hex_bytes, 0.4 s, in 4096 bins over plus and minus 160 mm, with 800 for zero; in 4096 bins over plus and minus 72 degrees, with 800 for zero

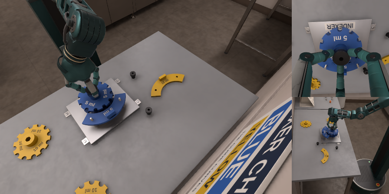R -211 452 317, 0 100 0, 99 0 15, 38, tips 0 -26 152, 24 14 152, -24 14 152. Base. Camera 575, -3 85 53, 100 3 0

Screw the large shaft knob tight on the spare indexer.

8068067FE80080734DA4780076F80986E84180A7AA826802800800800
